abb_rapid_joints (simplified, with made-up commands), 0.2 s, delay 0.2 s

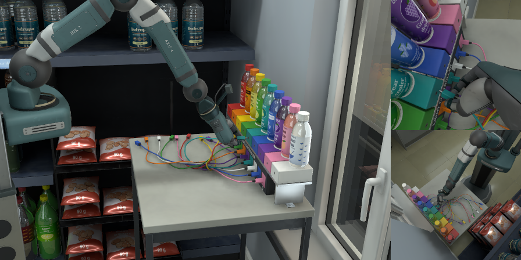R joints 20 46 104 -3 113, 658 -188 109, 78 31 -54, -19 -71 -68, 1, tips 17 36 124, 17 58 125, 6 45 63. Torso joints 733. Base. Camera -174 -1384 752, 45 80 -39, 87 -48 1
MoveAbsJ [19.8,46.3,104.3,-3.2,113.4], v10, fine, tool0;
g_MoveTo 0.7;
Set_thumb [17.1,35.9,123.6];
Set_index [17.2,58.5,124.8];
Set_middle [6.2,44.7,62.9];
Set_torso [732.5];
Set_base [0.0,0.0,0.0];

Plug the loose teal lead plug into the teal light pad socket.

MoveAbsJ [20.1,47.0,100.6,3.0,102.8], v150, fine, tool0;
g_MoveTo 0.0;
Set_thumb [20.4,52.1,117.5];
Set_index [18.6,42.9,118.3];
Set_middle [6.2,44.2,63.6];
Set_base [0.1,0.0,0.0];
